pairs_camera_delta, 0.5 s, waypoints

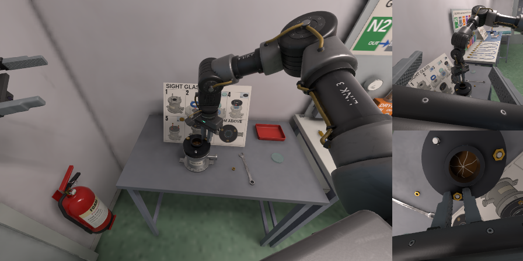R 44 31 692, 0 73 68, -76 -45 48, 18. L -340 -109 351, 94 -26 22, 33 85 -41, 110. Base. Camera 636, 0 -73 -68

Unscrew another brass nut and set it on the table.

R: position x=+1 y=-9 z=-8 rotation rx=+0.0 ry=+31.6 rz=+29.5 | L: position x=+0 y=+0 z=+0 | base forward=+0 left=+0 turn_left=+0.0
